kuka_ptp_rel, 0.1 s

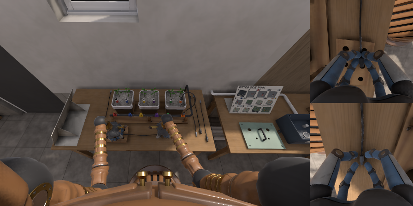R joints -36 -1 14 82 3 -80 64, 485 -64 25, -1 6 -100, 74 -67 -4, 37, tips 0 -28 179, 28 0 179, 0 28 179, -28 0 179. L joints -2 -9 16 94 16 -88 36, 457 289 67, 2 -23 -97, -64 -75 17, 17, tips 0 14 179, 14 -2 179, 2 -23 178, -23 2 177. Torso joints 618. Base. Head 0 57. Camera 104 2 1116, 54 0 -84, 0 -100 0

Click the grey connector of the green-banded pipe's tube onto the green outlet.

R: PTP_REL {A1 0.05, A2 0.23, A3 -0.05, A4 -1.15, A5 -0.05, A6 0.93, A7 -0.06}
R: GRIP(36.3)
L: GRIP(1.6)
